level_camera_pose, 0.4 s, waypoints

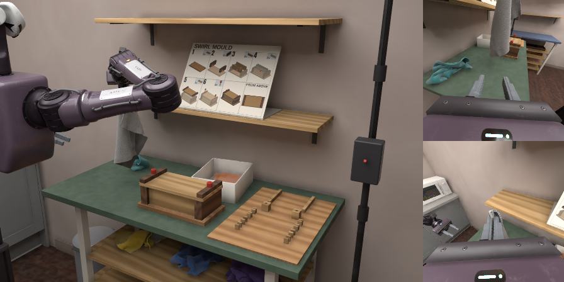R -351 259 1601, -16 35 92, 99 1 17, 3. L -666 545 1732, 92 31 -22, -23 1 -97, 41. Base. Camera 1588, 0 30 95, 100 0 0
R412565650484535592599501517003 L334636683592531478477501403041 B500500500

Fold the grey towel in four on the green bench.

R412565650484535592599501517000 L333636683593531479477501403042 B500501500
